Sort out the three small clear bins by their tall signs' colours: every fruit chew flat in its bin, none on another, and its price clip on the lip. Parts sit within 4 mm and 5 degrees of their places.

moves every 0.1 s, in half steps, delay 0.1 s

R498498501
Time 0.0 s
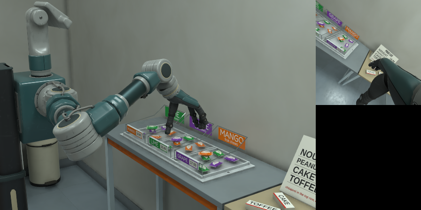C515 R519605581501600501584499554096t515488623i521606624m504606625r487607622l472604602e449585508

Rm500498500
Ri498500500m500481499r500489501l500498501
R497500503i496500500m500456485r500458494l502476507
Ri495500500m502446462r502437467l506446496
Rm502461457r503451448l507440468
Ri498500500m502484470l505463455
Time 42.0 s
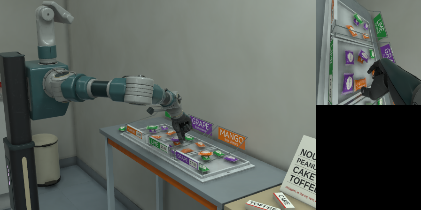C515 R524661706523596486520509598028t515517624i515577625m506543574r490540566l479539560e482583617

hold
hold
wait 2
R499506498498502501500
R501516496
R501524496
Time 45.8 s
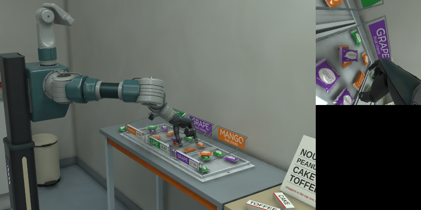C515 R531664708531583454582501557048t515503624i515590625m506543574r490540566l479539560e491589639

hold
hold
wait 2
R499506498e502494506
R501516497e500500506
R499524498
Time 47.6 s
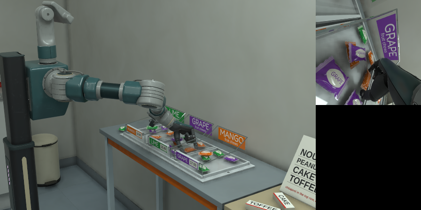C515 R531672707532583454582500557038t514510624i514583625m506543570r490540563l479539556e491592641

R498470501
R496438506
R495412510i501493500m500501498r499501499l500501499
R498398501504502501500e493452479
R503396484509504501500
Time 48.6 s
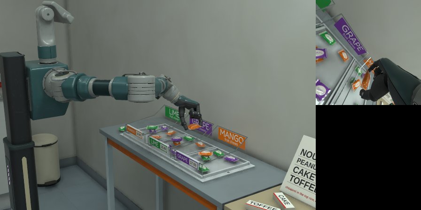C515 R536640693523592469589493545039t515510624i515583625m506544566r490541559l478541554e482582617

R541496369549530508500
R541500369549532508500
R541510369551532507500
R541532369551530507500
R539552370549530508500
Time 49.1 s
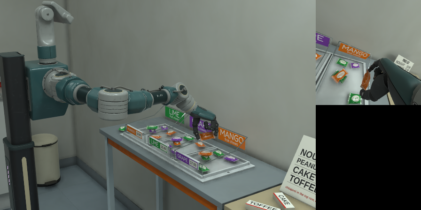C515 R548640660511599510598488513039t515510624i515583625m506544566r490541559l478541554e460589592

R534566386542526506500
R527570403536522504500
R524566417531520504500
R518554432525516504500
R512544449520514502500
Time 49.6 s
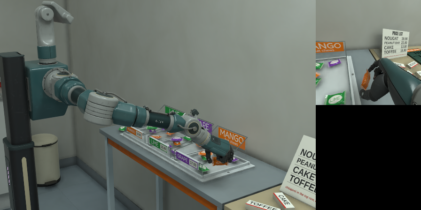C515 R557657633510589544599495488039t515510624i515583625m506544566r490541559l478541554e453590588

R509536461515512501500
R505526473511508502500
R502512487
R499500496502502499500
R496496501
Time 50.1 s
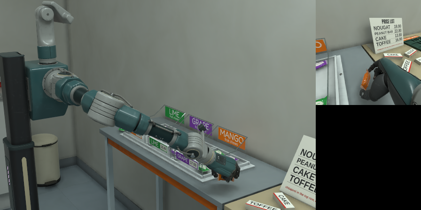C515 R560666623512583554598500480039t515510624i515583625m506544566r490541559l478541554e456591590

hold
hold
hold
Rt502506500i500494500
hold
R494494506
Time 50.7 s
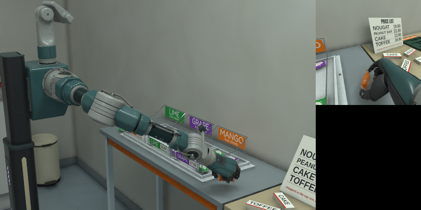C515 R560666623512583554598499479039t516510624i515583625m506544566r490541559l478541554e456591590

hold
hold
R495494504
Rt499507500
hold
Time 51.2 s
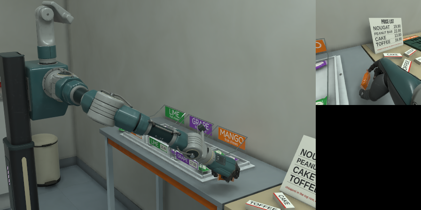C515 R560666624512583555598499479039t516510624i515583625m506544566r490541559l478541554e456591590

R496502501
R496512501t500505500m500500501r500501500
R496520501501500502500
R497520503l500500501
R497514503i500495500
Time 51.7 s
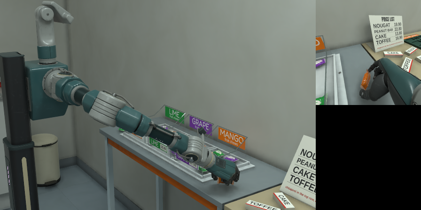C515 R560670623511583555598500479039t515510624i515583625m506544567r490542559l478541554e457591590

R494510502r500500501
R493506498m500500501
R494502496
R495498493498500501500l501499500
R495496491
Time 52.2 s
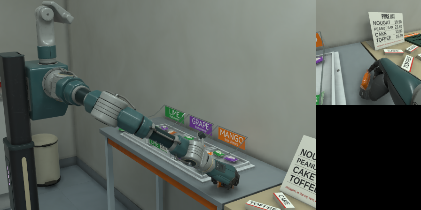C515 R560673623511583555598500479039t516510624i514583625m506544568r490542560l478541555e459592591

R494496489
R492496490
R493496492
R493496492
R495496491
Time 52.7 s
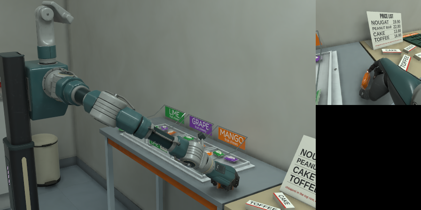C515 R559673620511583554598500479039t516510624i515583625m506544568r490542560l479540555e458592591

R494494489t499505500i501495500
R495494491
R495496491t499505500
R494496494t500502500i500498500
R494496496t501500500i499500500
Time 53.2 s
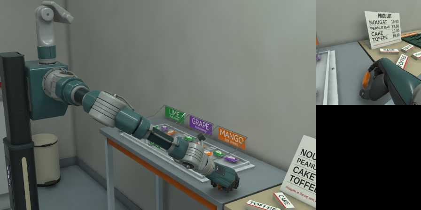C515 R559673617511583554598500479039t515510624i515583625m506544568r490542560l479540555e457592591

R495496498t501499500i500501500
R497496497t500498500i500502500
R495494498t500498500i500502500
R496492501t500497500i500503500
R496486506496500501500i500503500m500500502r500500502l500500502
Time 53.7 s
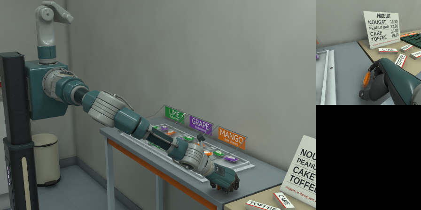C515 R558673615511583554598500479043t516507625i515586625m506544568r490542560l479540555e457592590

R496480508488498502500m500499504
R496474508482498504500t499499500m500499505r500500502l500500503
R497472510480500505500r500500502
R497474510477500506500m500500502r500500502l500500502
R498476511472500506500r500500502
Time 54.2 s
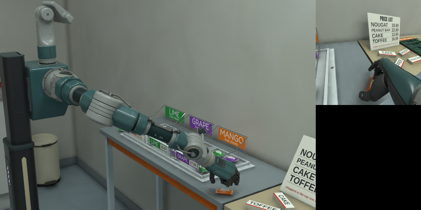C515 R558668616508590543598501480046t515505625i515588625m506543573r490541563l478540558e455591589

R498476511468500507500
R498480511463500509500m500500501r500499501
R499486509461500510500r500499501l501499501
R498492507474500505500
R498496501490500501500
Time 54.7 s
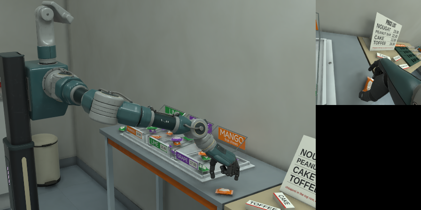C515 R558664617502599514598501479046t515505625i515588625m506543574r490541566l478539559e457590590

R496498499
hold
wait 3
R498500501
hold
R498500501
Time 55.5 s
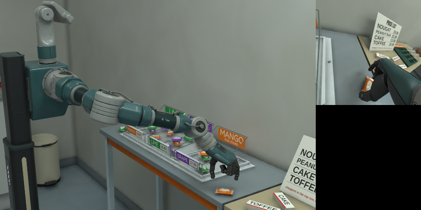C515 R558664617502599512598501479046t515505625i515588625m506543574r490540566l479539560e457590590

R498500501
hold
hold
R496498499497492497500t500502500i500497500
R496498499492482496500t500508500i500492500
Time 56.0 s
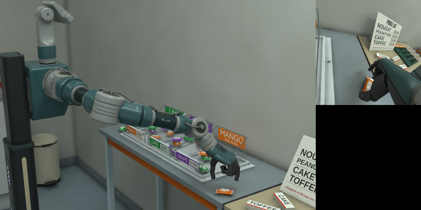C515 R559664617502599512598500480046t515505625i515588625m506543574r490540566l479539560e457590590

R494496496489466493500t500511500i500489500
R494496496483452489500t500510500i500495500
R493496492481444488500t500503500i500496500
R494498494481442488500t500502500
R494498494480442486500i500496500m500500499
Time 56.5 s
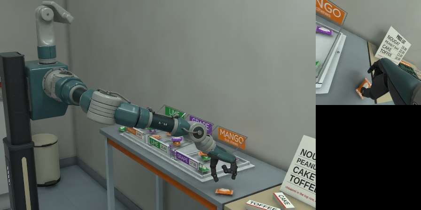C515 R558664615507600501598493519030t515516625i515578626m506543574r490540566l479539560e455590589

R492498494480442486500t500500499i500499500m500501500
R491498493481440488500t500501500
R491498493479438488500m500500501
R492498494478438486500
R490498495478438486500
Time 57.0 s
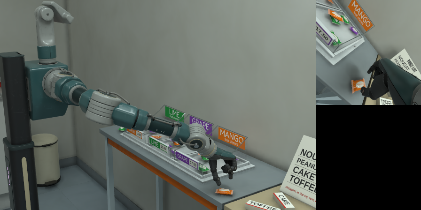C515 R557664612521597491572490569028t515517624i515577626m506544575r490540566l479539560e454590588

R490498495481438488500
R492498494481440488500
R492502494481446490500
R492508496484456491500
R495510498490472495500
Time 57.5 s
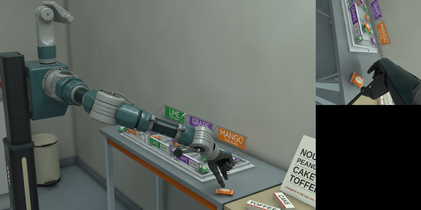C515 R556665610537593491527499596028t515517625i515577626m506543575r490540566l479539560e457591591

R495508498495486498500
hold
hold
hold
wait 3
R497508503500502500500
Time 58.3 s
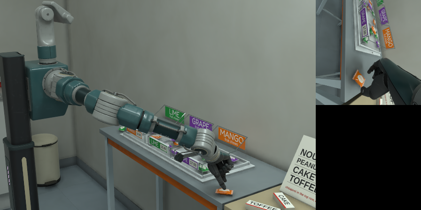C515 R556666610539592492518501598028t515517625i515577626m506543575r490540566l479539560e459591592

R495518504501504502500
R494526502
R496530499t500503500i500497500
R496526501t500505500i500494500
R496520501t500505500
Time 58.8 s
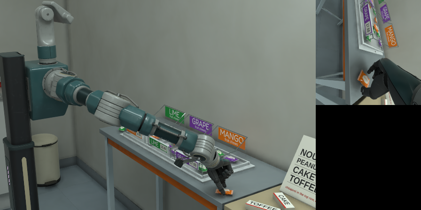C515 R556673610538592492519501598026t515519625i515575626m506543575r490540566l479539560e461592593

R496508501t500505500i500494500
Rt500504500i500495500
Rt500502499i501497499
Rt500505499i501493499m500500497r500500498l500501498
Rr500500497l501500497
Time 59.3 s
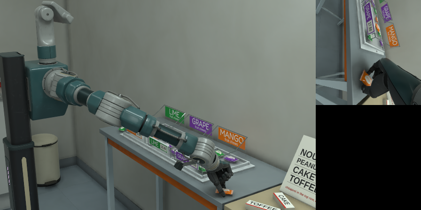C515 R556674610539592492519500598020t515523624i515571625m506543575r490540566l479539560e462593594

Rt500505499i501493499m500500497r500500497l501500497
R496498501500502500500t500506499i501493499m500500497r500500497l500500498
R496486514500506500500m500500497r500500497l500500498
R497468533498514501500t501506499m500500497l500501498
R498444560500522500500t501505499i501494499r500501498
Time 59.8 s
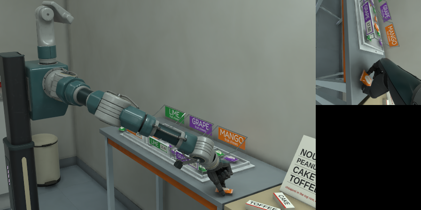C515 R556673612538592491522500597019t515523624i515570626m506543569r490540561l479539555e461593593

R499426581500528500500r500501499
R498420592500532500500r500501500
R501426593500534500500
R500432591502534499500
R501440593502536499500
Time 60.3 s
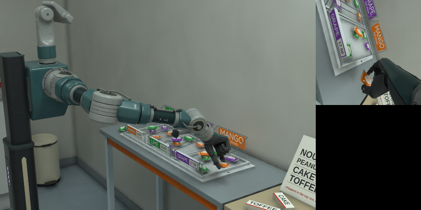C515 R556655633534592480548502588019t515523624i515570626m506543568r490541560l479540554e456590590

R499454600500540500500
R501466610500542500500
R503486609500542500500
R502508603500542500500e569502565
R502538578499532498500e557502558
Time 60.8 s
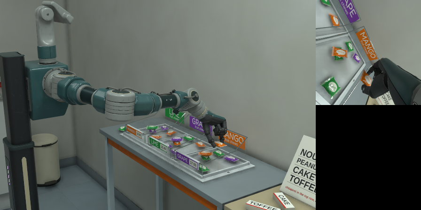C515 R557647660525592469576501565019t515523624i515570626m506543568r490541560l479540554e467590598

R500564549499520498500
R498578518500510500500
R497572503
R497548499
R496522501
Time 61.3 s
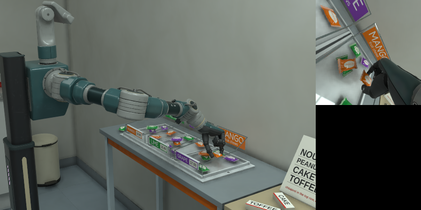C515 R557663668521591465584501554019t515523624i515570626m506543568r490541560l479540554e476593609

R497506503
hold
hold
R497498499
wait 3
R497504499499502498500e505496507
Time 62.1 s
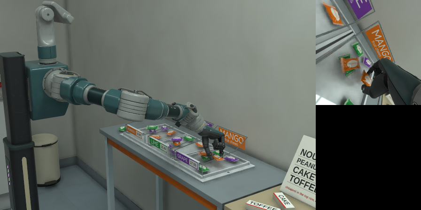C515 R557665668521591466584501555019t515523624i515570626m506543568r490541560l479540554e476594609

R499514498
R499522498
R497524499t501504500i500496499
R498518501t500501500i500499500
R498514501t500499500i500501500
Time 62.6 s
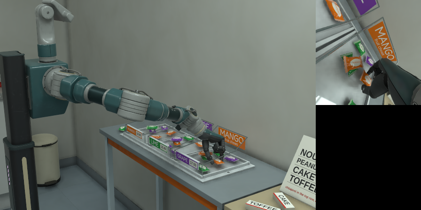C515 R557669668522591465584500554019t515523624i515570626m506543568r490541560l479540554e477595610

Ri500501500
R496500501t500498500i500502500
Rt500498500i500503500
Rt500497500i500504500
Rt500499500i501504500
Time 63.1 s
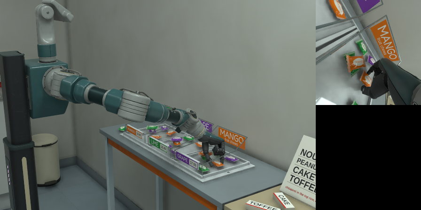C515 R557671668522591465584500554023t515520625i515573626m506543568r490541560l479540554e477595611

hold
R498496501
R493486498501492502500i500502500
R488472496499480504500i500501500
R480460492500462506500i499500500m500500503r500500502l500500502
R473458488499446509500t500497500i499502500m500500505r500499504l500500503
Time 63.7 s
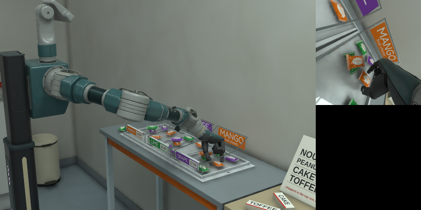C515 R556669668523592467580502559026t515519625i516577626m506543568r490541560l479540554e476594609

R471472485500440511500t500491500i500507500m500500505r500499505
R471488485500440511500t500486500i500512500r500499503l500500502
R474498486497440510500t500488500i500511500r500500502
R474498486497438510500m500500501l500500501
R472498487500436511500
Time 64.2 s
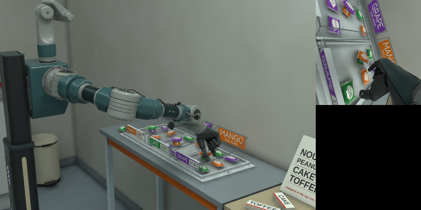C515 R550663664528594479540509591044t515507625i515588626m506543573r490540565l478540558e469591600

R469498485500434511500l500499501
R470498487500432511500
R470498487498432513500
R473498488498438511500l501500501e526502525
R476498492499446509500
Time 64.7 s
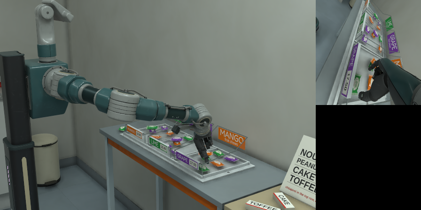C515 R543663661526596495480511597048t515504625i515590626m506543574r490540566l478539559e470592601

R483498493500462506500
R489500498499480504500
hold
R496498501
hold
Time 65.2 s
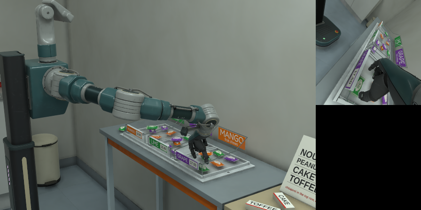C515 R539663659521598502452509587048t515504625i515590626m506543574r490540566l479539560e473592605

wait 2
R498506494497498499500
R499514490
R499522490
R499526492
R499522496
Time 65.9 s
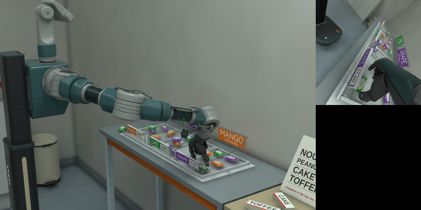C515 R539666658521598501451510587048t515504625i515590626m506543574r490540566l479539560e473593605

R496516501
R494508506
R489502512
R489498517
R489498517
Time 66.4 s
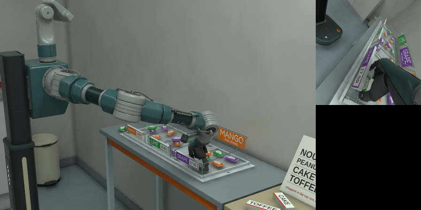C515 R539670658521598501451510587048t515504625i515590626m506543574r490540566l479539560e474594606

R489498517
R488498515
R493498509
R498498501
R506498487505500502500
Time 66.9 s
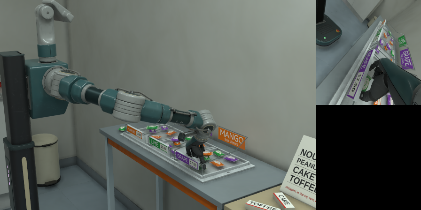C515 R537670662522598501452510587048t515504625i515590626m506543574r490540566l479539560e473594605

R510500475510500505500
R508506476510500505500
R504510486510500505500
hold
R498504501i500499500
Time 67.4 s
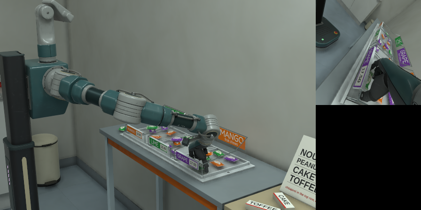C515 R539671658518598508451502587048t515504625i515591626m506543574r490540566l479539560e474596607

hold
Rt500505500i500495500
Rt500510500i500490500
Rt500502500i500499500
Rt500504500i501495500m500500499r500500499l500500499
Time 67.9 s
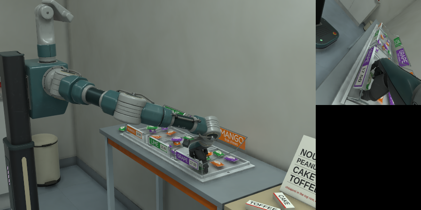C515 R539672658517598509451500587041t515509625i514587625m506543574r490540566l479539560e474596607

Rt500505500i501494500m500500497r500500497l500500497
hold
Rt501505500i501493500m500500497r500500497l500500497
Rm500500497r500500497
Ri501493500m500500497l500500498
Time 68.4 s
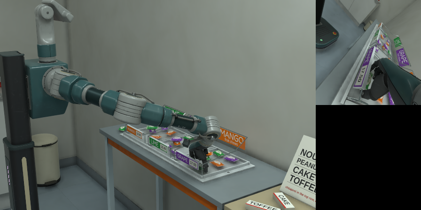C515 R539672658517598509451500587038t515511625i515585625m506543570r491540562l479539556e474596607

Rt501505499m500500497r499501498l500501498
hold
R496494499
R496482501
R491454516
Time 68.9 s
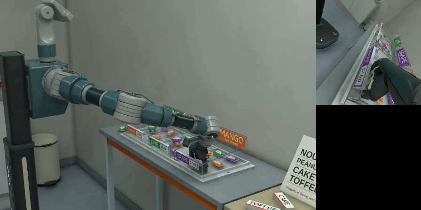C515 R539671658517598509451501587038t515511624i515584625m506543567r490541560l478541554e474596607

R479424537500498500500t500506500i500493500m500501499r500501499
R464410561e493472487
R450414586e495474491
R440436602500498500500e499484498
R434464608e510492509
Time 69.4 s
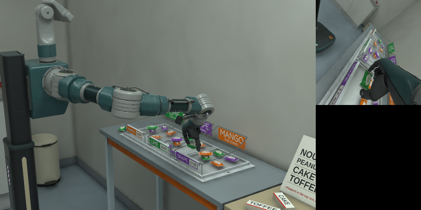C515 R531652672518598508451501587038t515511624i515584625m506544566r490542559l478540554e472590603

R432486613501498502500
R432496613503498501500
R432498613502496499500
R432500613
R432500613e534500549
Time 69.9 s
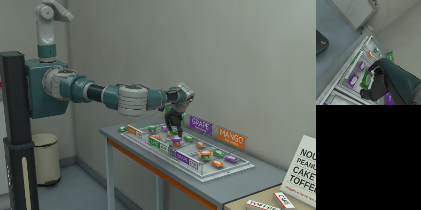C515 R513649702518598509448501586038t515511624i515584625m506544566r490542559l478540554e476590609

R432498613503498501500e538494559
R432498613
R431498611500498500500
R429500612500496500500
R432504613e534496596
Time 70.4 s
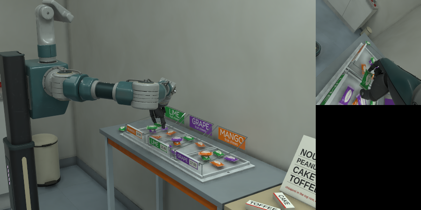C515 R496649731517598509447501585038t515511624i515584625m506544566r490542559l478540554e487589626

R431522611502498499500e528498598
R434544608502498499500e522512609
R440562595
R453566576
R469554549
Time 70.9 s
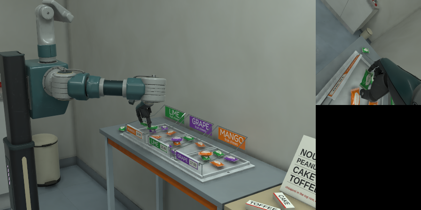C515 R479659759517598510445501584038t515511624i515584625m506544566r490542559l478540554e493591654

R483530525502498499500
R493512509
hold
hold
hold
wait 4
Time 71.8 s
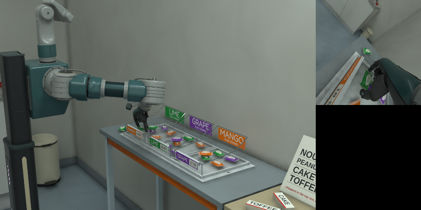C515 R476665764517598511445500583038t515511624i515584625m506544566r490542559l478540554e493595662

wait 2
R497508499
R497516499499500498500
R497522499
R496522501t500505500i501496500
R496520501t500502500i500499500
R498516501t500499500i500501500
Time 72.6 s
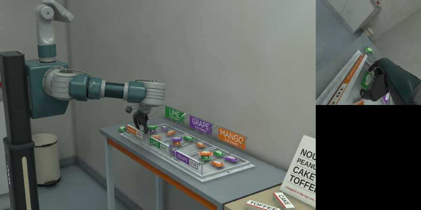C515 R476669764517598511445501583039t515511624i515584625m506544566r490542559l478540554e493597662

R498508501t500499500i500501500
R498502501t500498500i500502500
Rt500497500i500503500
Rt500496500i500504500
Rt500496500i500504500
Ri500503500
